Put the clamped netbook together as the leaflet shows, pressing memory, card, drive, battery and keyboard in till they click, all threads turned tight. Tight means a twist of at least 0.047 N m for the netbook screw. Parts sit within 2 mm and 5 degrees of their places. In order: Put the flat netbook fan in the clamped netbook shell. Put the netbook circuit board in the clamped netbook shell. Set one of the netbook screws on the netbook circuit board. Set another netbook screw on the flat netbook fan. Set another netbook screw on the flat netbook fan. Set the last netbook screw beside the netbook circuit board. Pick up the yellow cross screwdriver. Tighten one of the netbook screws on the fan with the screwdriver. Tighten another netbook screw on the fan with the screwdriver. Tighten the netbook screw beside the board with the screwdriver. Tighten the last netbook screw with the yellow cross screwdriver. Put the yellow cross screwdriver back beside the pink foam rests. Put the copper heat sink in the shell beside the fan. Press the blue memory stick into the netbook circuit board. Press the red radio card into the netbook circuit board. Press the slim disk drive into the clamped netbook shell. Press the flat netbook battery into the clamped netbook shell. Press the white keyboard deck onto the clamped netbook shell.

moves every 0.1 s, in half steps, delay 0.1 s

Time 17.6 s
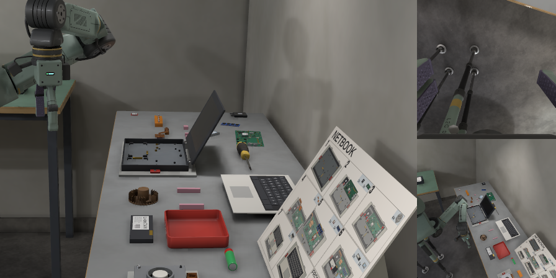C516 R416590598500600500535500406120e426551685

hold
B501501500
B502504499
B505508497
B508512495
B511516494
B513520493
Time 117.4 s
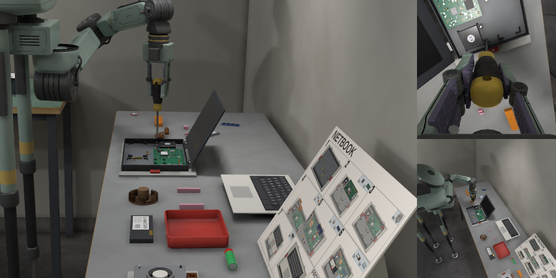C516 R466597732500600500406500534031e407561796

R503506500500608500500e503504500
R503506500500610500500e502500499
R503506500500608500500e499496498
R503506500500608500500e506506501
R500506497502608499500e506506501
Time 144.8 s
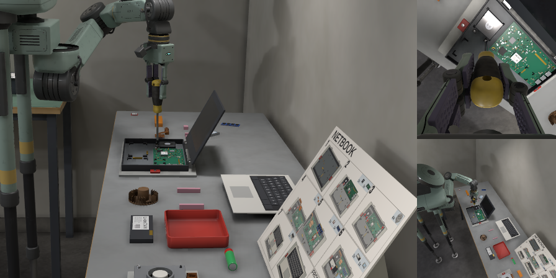C516 R467596722500600500573500432031e411551791

R500508500500506500500
R500504500500544500500
R500504500500584500500e524542513
R500504500500604500500e528548512
R497504502499608498500e516536508
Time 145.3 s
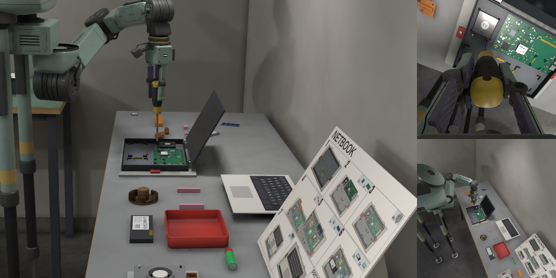C516 R467597722500600500542500409031e414556792

R497504502499610498500e503518505
R502504503498606501500e500506503
R501504502500610500500e501506502
R501504502500608500500e497502502
R500504503499608498500e493500500
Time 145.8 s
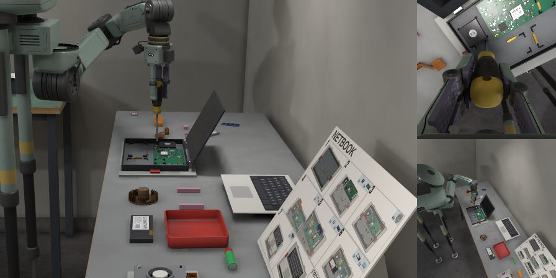C516 R467597723500600500447500415031e417561793

R501504502500608500500e498502501
R503504500500610500500e501504502
R503504500500608500500e498500501
R501504502499606498500e496500501
R501504502499608498500e498504501
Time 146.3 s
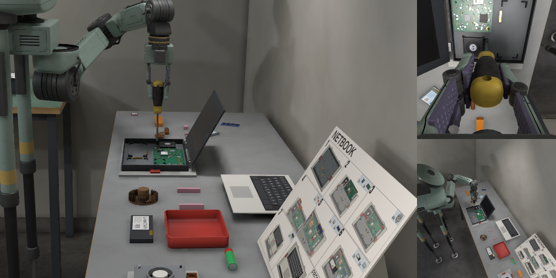C516 R467597723500600500400500497031e416560793

R502504499500608500500e503504500
R502504499500610500500e500500500
R502504499500608500500e497496500
R502504499500608500500e501504502
R502504499500608500500e503504500
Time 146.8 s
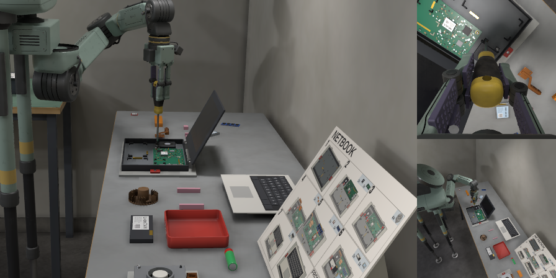C516 R468597723500600500441500581031e416560793

R504504499498610501500e498500501
R504504499498610501500e498498501
R499504498499608498500e507514503
R499504498499606498500e523538505
R500504497500602500500
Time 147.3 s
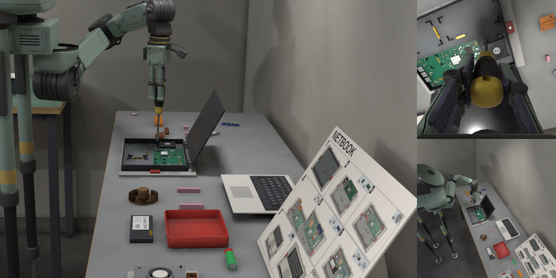C516 R468597723500600500535500594031e417561793

R500504497500566500500e527538503
R500504500
hold
hold
R500498500
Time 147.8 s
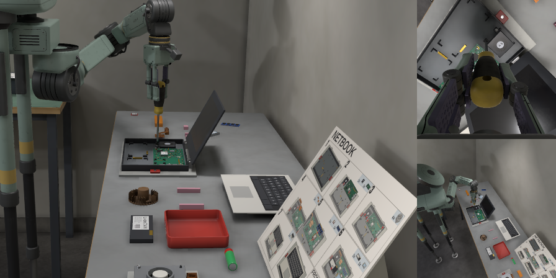C516 R468597723500600500567500574031e422567794

R502492499500494500500
R500492500500458500500e482472498
R501496502500418500500e462450498
R500498503500396500500e451438493
R498500501500394500500e451438491
